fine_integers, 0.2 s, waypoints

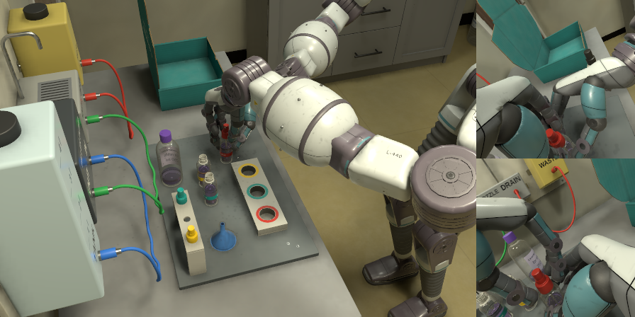R 650 -95 65, 50 71 -50, 82 -57 1, 25, tips 20 35 153, 31 81 155, 4 80 155. L 653 -90 106, 1 -1 -100, -34 94 -1, 27, tips 22 -34 153, 30 -82 155, 5 -82 155. Base. Camera 890 853 901, -20 -71 -67, -96 29 -2
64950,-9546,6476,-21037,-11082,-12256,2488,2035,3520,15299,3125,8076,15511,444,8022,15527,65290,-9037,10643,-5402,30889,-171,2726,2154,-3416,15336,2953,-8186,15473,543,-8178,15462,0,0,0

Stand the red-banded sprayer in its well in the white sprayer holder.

64958,-9563,6374,-21055,-11081,-12245,981,2138,6589,14230,2987,6027,14818,542,6683,15025,65201,-9016,10443,-5395,30896,-158,2762,2184,-3389,15357,2957,-8162,15467,522,-8280,15521,-6,-12,0
